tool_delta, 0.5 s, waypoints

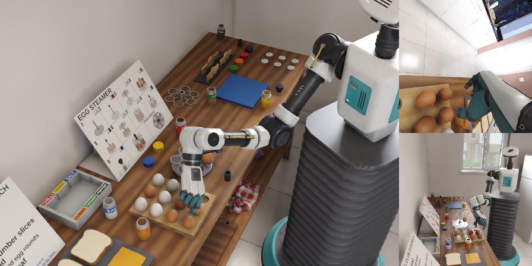R -54 1148 928, -38 91 -15, 37 0 -93, 33, tips 15 13 124, 15 80 125, 6 43 74, -10 40 66, -21 40 59. Base. Camera 1268, -1 67 74, 100 1 0

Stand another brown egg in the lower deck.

R533508570500500500501t500500500i500500500m500500499r500500500l500500500 B500500500
